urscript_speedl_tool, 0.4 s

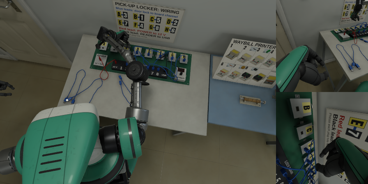R -65 911 640, 75 62 -24, -2 38 92, 9, tips 15 30 124, 15 65 126, 7 43 74, -10 40 66, -22 39 60. L -723 846 292, 60 79 -9, -21 5 -98, 9, tips 15 -29 124, 15 -64 126, 7 -43 74, -10 -40 66, -21 -39 59. Base. Camera 1061, 0 95 32, 100 0 0

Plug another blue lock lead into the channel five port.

speedl(in_tool([0.023, -0.104, -0.023, -0.14, 0.17, -1.25]), a=5) # right
rq_move(231) # right
set_thumb([0.000, 0.000, 0.000]) # right
set_index([0.000, 0.000, 0.000]) # right
set_middle([0.000, 0.000, 0.000]) # right
set_ring([0.000, 0.000, 0.000]) # right
set_little([0.000, 0.000, 0.000]) # right
speedl(in_tool([0.000, 0.000, 0.000, 0.00, 0.00, 0.00]), a=5) # left
rq_move(230) # left
set_thumb([0.000, 0.000, 0.000]) # left
set_index([0.000, 0.000, 0.000]) # left
set_middle([0.000, 0.000, 0.000]) # left
set_ring([0.000, 0.000, 0.000]) # left
set_little([0.000, 0.000, 0.000]) # left
set_base([0.000, 0.000, 0.000])
